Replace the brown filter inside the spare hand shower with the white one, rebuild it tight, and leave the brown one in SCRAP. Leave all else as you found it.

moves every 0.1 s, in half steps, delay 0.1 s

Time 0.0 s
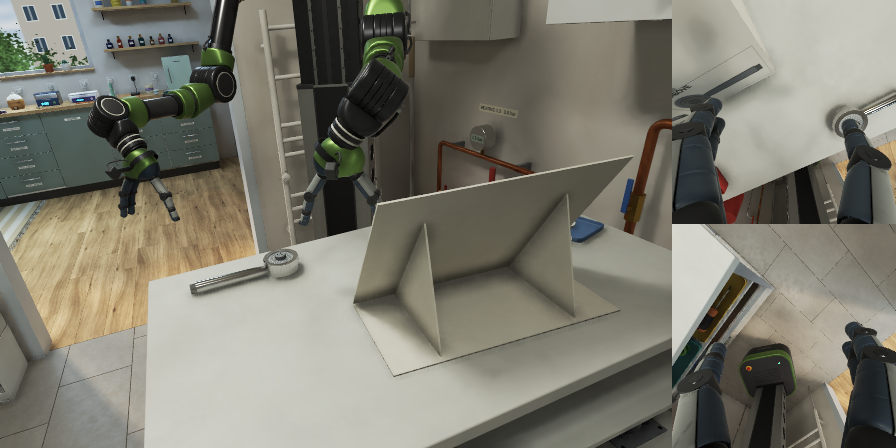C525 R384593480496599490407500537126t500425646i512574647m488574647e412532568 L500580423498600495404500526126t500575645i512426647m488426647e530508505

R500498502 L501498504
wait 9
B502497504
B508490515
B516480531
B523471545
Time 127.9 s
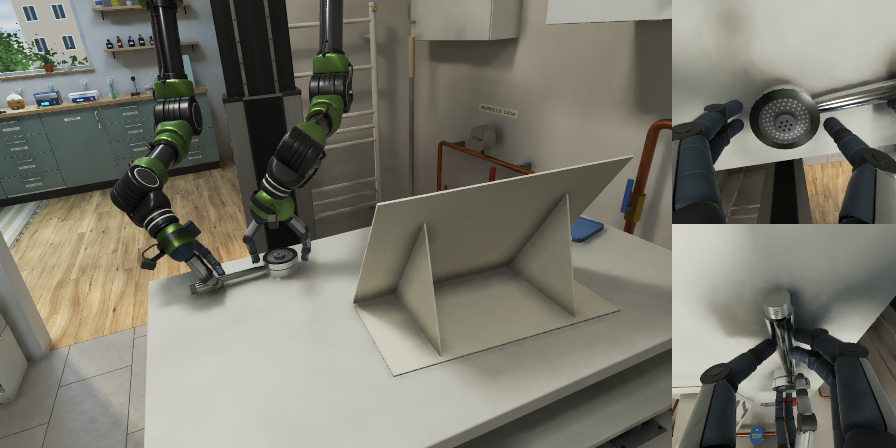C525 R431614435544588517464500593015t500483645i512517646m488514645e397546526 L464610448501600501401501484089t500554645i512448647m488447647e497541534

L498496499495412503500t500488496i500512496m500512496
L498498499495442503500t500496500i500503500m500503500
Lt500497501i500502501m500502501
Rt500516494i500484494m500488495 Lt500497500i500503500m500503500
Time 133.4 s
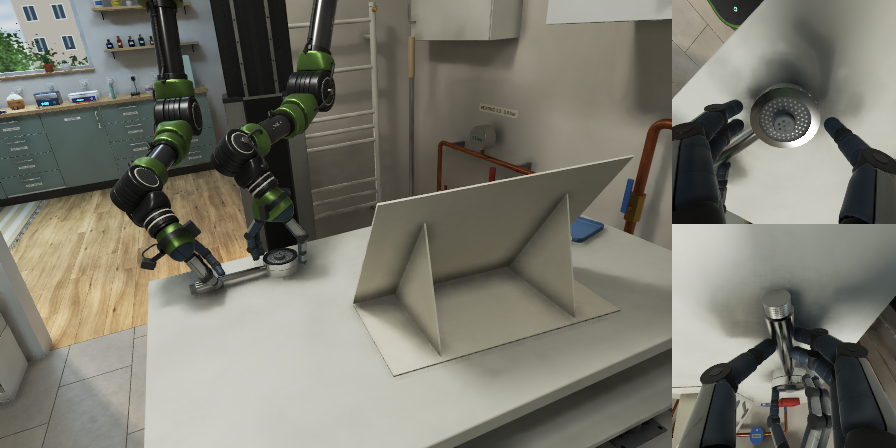C525 R431614435544588517464500593015t500483645i512517646m488514645e397546526 L463610448499600500596501473090t500554645i512447647m488447646e485537531

L504496501502354499500
L503496503502352499500
L505496504502352499500
L505494504502352499500
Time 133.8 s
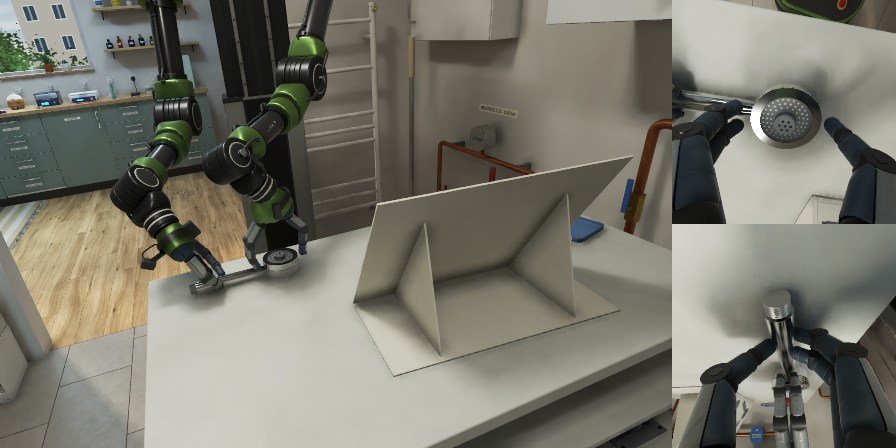C525 R431614435544588517464500593015t500483645i512517646m488514645e397546526 L463610448499600499586501550090t500554645i512447647m488447646e481528517

L505496504502352501500
L505496504502352501500
L503498503502352501500
L503498503501352502500
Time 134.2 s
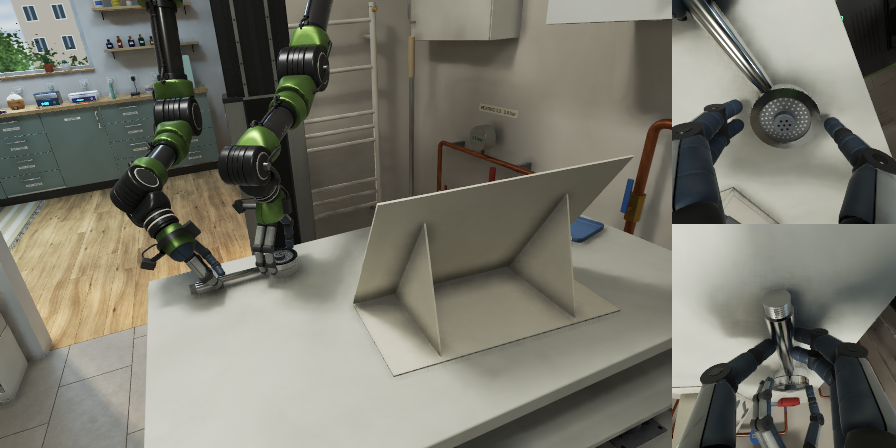C525 R431614435544588517464500593015t500483645i512517646m488514645e397546527 L464610448501600499522501598090t500554645i512447647m488447646e483521508

L503498503501352502500
L503498505501352502500
L501498504499350502500
L501498504499350502500
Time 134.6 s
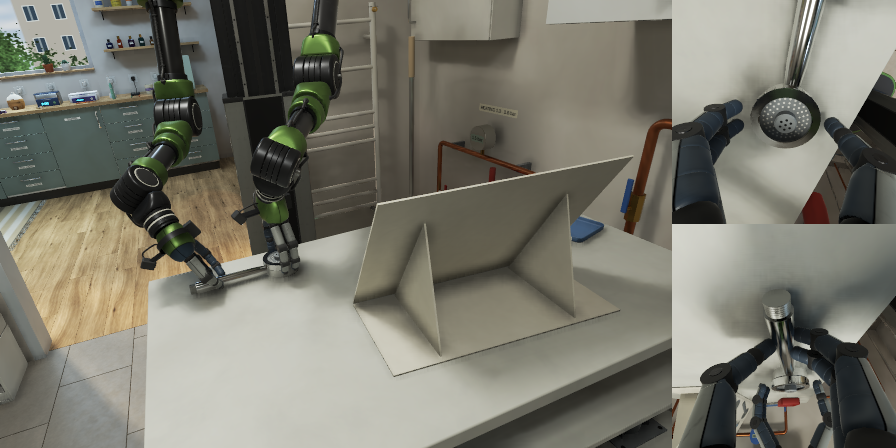C525 R431614435544588517464500593015t500483645i512517646m488514645e397546527 L464610447502600500444501583090t500554645i512447647m488447646e490527512

L501498504499350504500
L501496504499352504500
L501496504497352503500
L501496504498354501500
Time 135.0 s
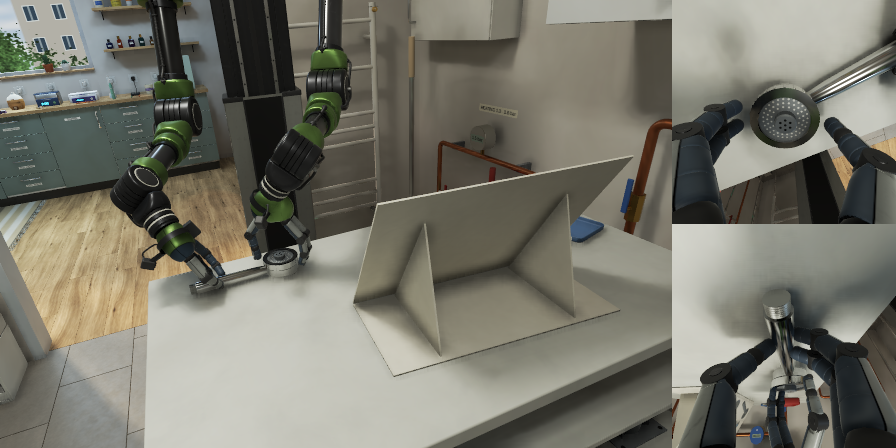C525 R431614435544588517464500593015t500483645i512517646m488514645e397546527 L464610448501600501401501515090t500554645i512447647m488447646e496537526

L499498504498366501500
L498498501495382503500t500495500i500504500m500505500
L498498501495414503500t500488496i500511496m500512496
L499498502496442501500t500490497i500509497m500508497
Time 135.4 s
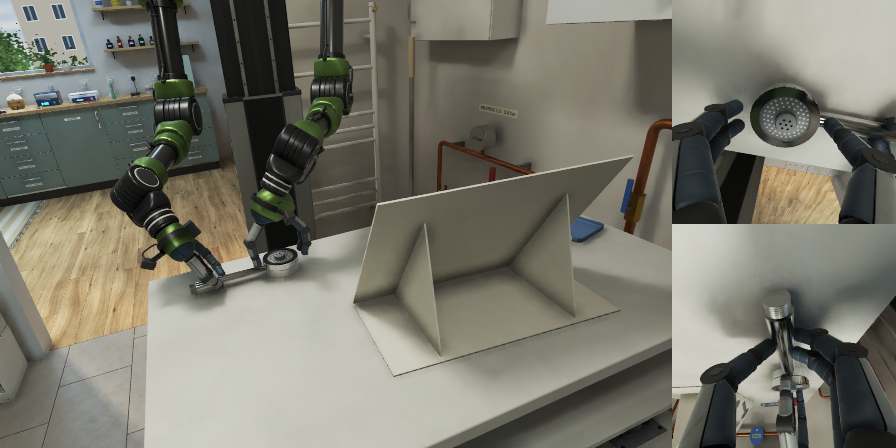C525 R431614435544588517464500593015t500483645i512517646m488514645e397546526 L464610448501600501416501446085t500552645i512449647m488450646e497543539

L499498502t500492501i500506501m500506501
L500498500498486499500t500491500i500506502m500506501
Lt500497500i500503500m500502500
Lt500495498i500505498m500505498
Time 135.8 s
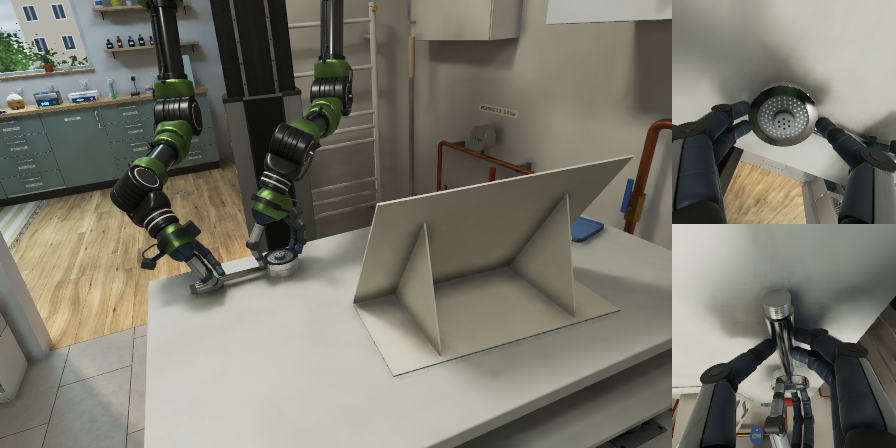C525 R431614435544588517464500593015t500483645i512517646m488514645e397546526 L463609448500600500428500431069t500543644i512456646m488457645e497544543

Lt500492498i500508498m500507498
Lt500489499i500509499m500508499
Lt500490499i500508499
L501498502500504500500t500492499i500507499m500506499
L501498502500522500500t500493500m500506500
L501498502500548500500i500506500m500505500
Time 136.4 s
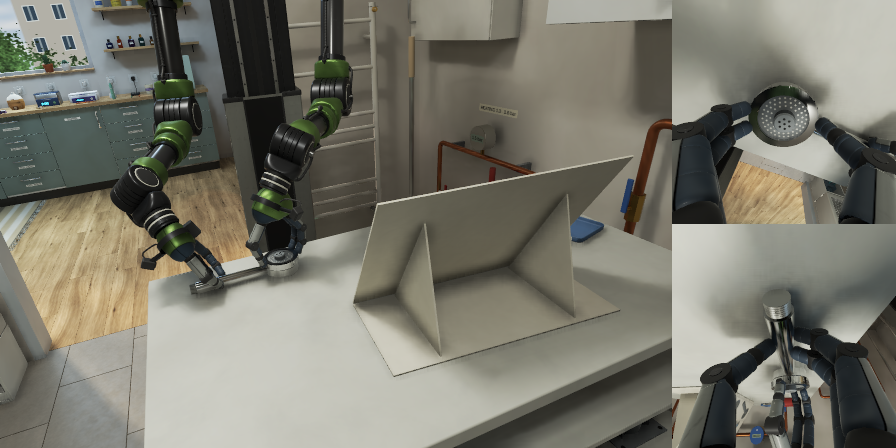C525 R431614435544588517464500593015t500483645i512517646m488514645e397546526 L464610448500600500427500432068t500543643i512457644m488458644e497544543

L501500502500584500500
L502500501500616500500m500504500
L502500501500636500500
L502498501501644502500i500505499
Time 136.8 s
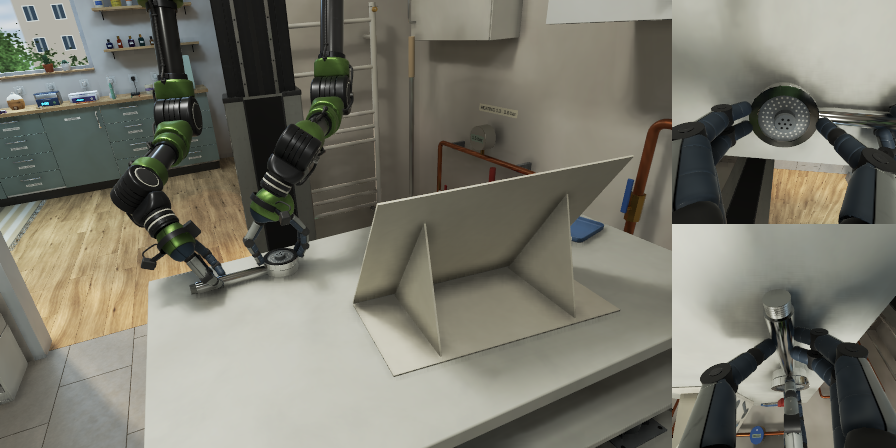C525 R431614435544588517464500593015t500483645i512517646m488513645e397546526 L464610448501600500402501481069t500544643i512458645m488458644e497541535

L500498500501648502500
L499498502501648502500
L499498502502648501500
L499498502502648501500
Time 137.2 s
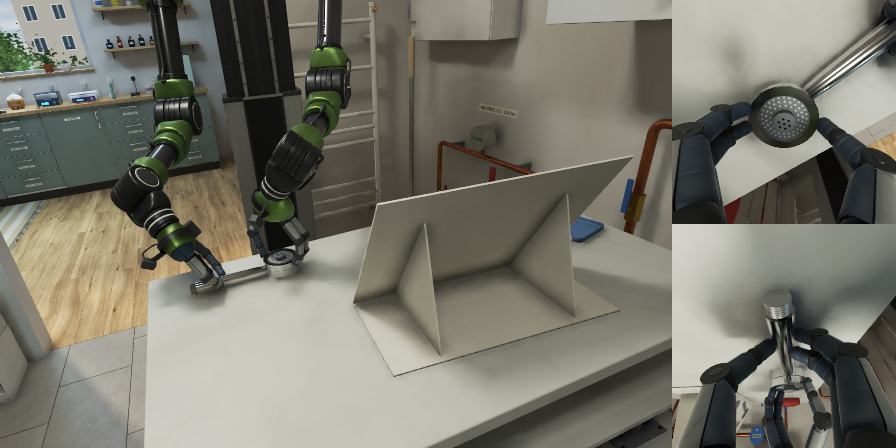C525 R431614435544588517464500593015t500483645i512517646m488513645e397546526 L464610448500600499419501558069t500544643i512457644m488458644e494533521

Rm500487495 L499496504502650499500
L497496503502650499500
L497496503502650499500
L497498503502648499500
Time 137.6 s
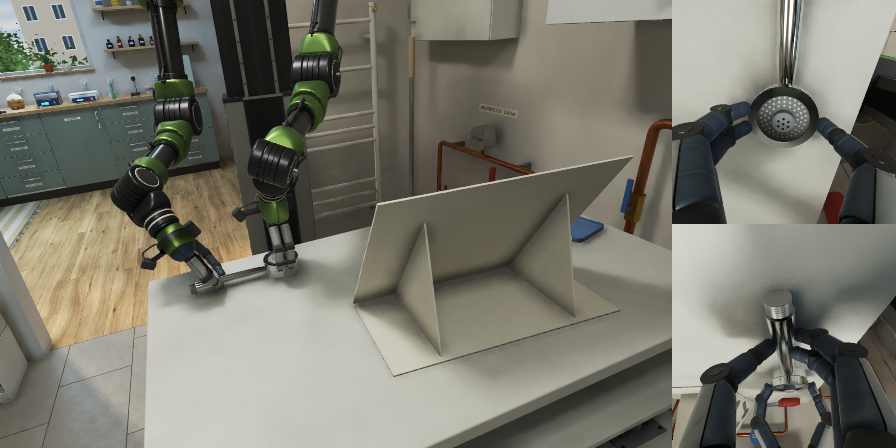C525 R431614435544588517464500593015t500483645i512517646m488513645e397546526 L464610447500600498477501597069t500544643i512457644m488458644e490526511

L498498506503650497500
L498498506501650496500
L498498506501650496500
L499498504501650498500
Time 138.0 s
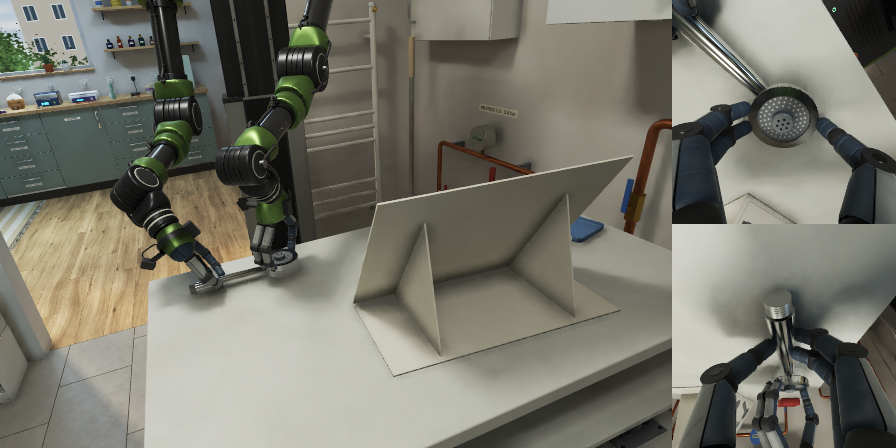C525 R431614435544588517464500593015t500483645i512517646m488514645e397546527 L464610447499600500556501583069t500544643i512457644m488458644e483522508

L499498504501650498500
L501498504499650498500
L501498504497650497500
L501498504497646497500
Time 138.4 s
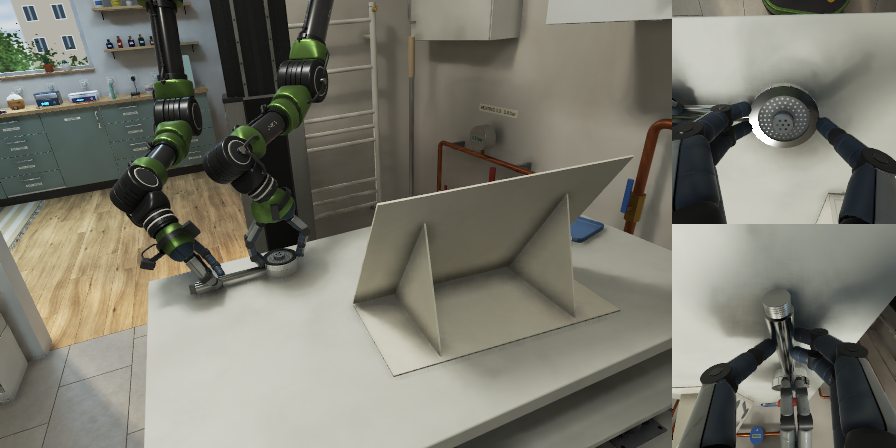C525 R431614435544588517464500593015t500483645i512517646m488514645e397546527 L464610448499600501599501516069t500544643i512457644m488458644e481529519

L501498502497632497500
L503498503497610497500t500494500i500504500m500503500
L503498503496578499500t500498500i500501500m500501500
L501498502498548499500t500501501i500499501m500499501
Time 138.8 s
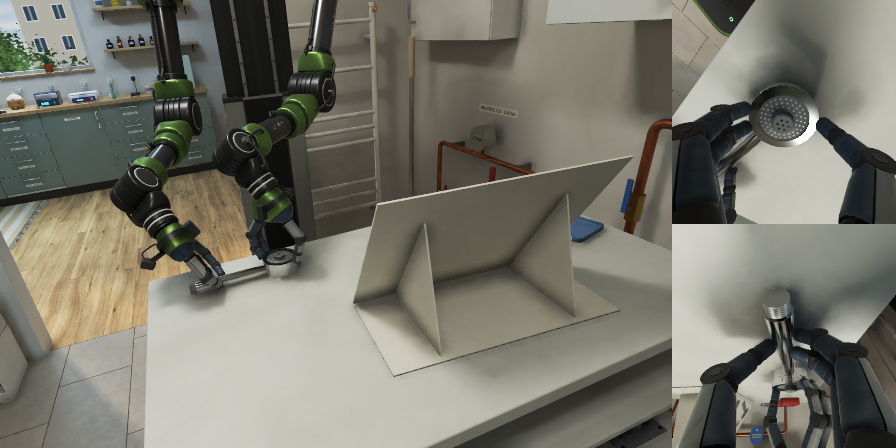C525 R431614435544588517464500593015t500483645i512517646m488514645e397546526 L464610448500600501586501449069t500544643i512457644m488458644e485538532

Lt500503502i500498502m500498502
L502498501498512499500t500504502i500497502m500497502
Lt500504501i500496501m500496501
Lt500508501i500493501m500492501
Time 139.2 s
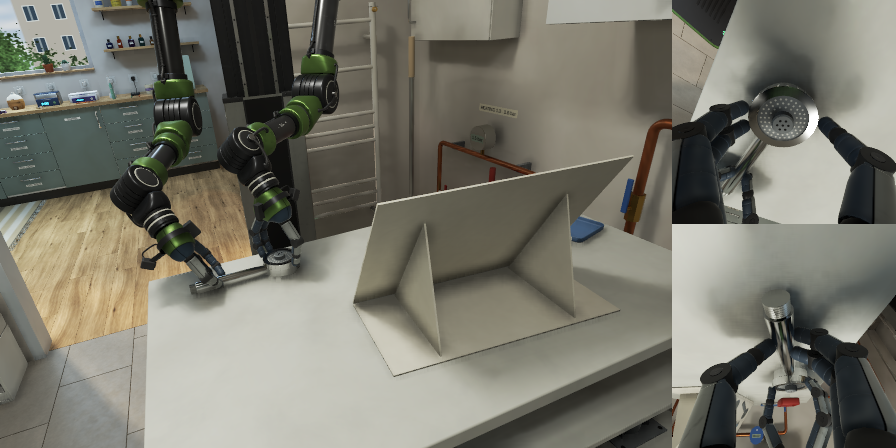C525 R431614435544588517464500593015t500483645i512517646m488514645e397546526 L464610448501600501577500436076t500548645i512454646m488454646e487540536

Lt500506500m500493500
Lt500504500i500496500
L499500502499498502500
L499498502499486502500
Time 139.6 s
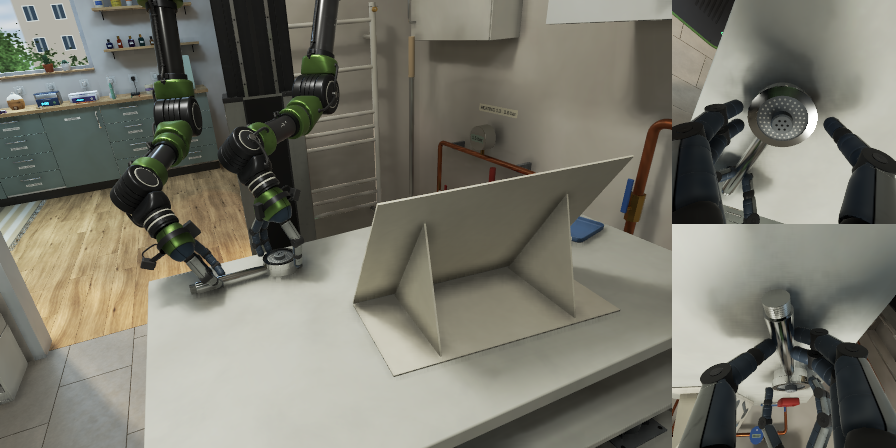C525 R431614435544588517464500593015t500483645i512517646m488514645e397546526 L464610448501600500577500436089t500554645i512448647m488447647e487540536

L499498502499470502500
L500498500499446502500
L499498502500430500500t500497500i500503500m500503500
L500502500500434500500t500496500
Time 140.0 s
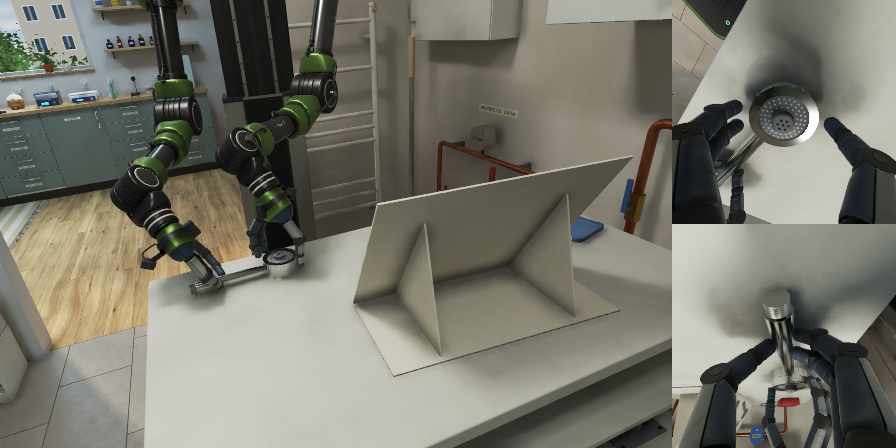C525 R431614435544588517464500593015t500483645i512517646m488514645e397546526 L464610448499600500587501451089t500554645i512447647m488447646e486539534

L501506502500450500500t500498500
L503506503500470500500t500499500
hold
hold
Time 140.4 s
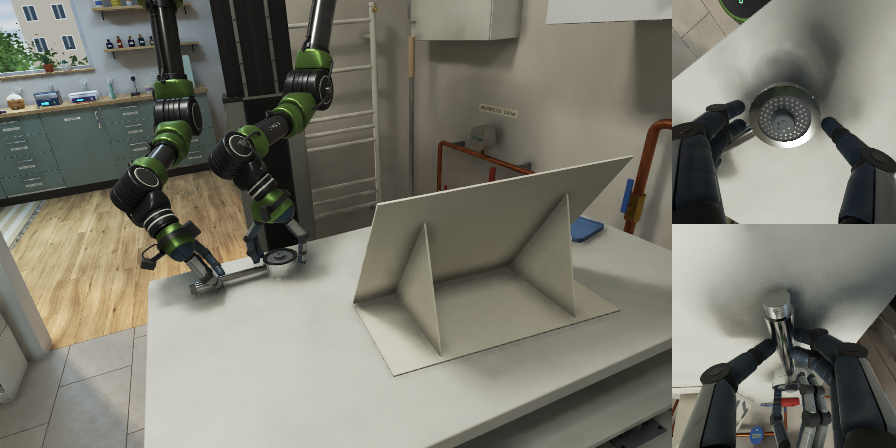C525 R431614435544588517464500593015t500483645i512517646m488514645e397546526 L463611448499600499597500476084t500551645i512450647m488450646e484536529

Lt500496500i500503500m500504500
Lt500489493i500511493m500511493
Lt500495500i500504500m500504500
Lt500497499i500504498m500504498
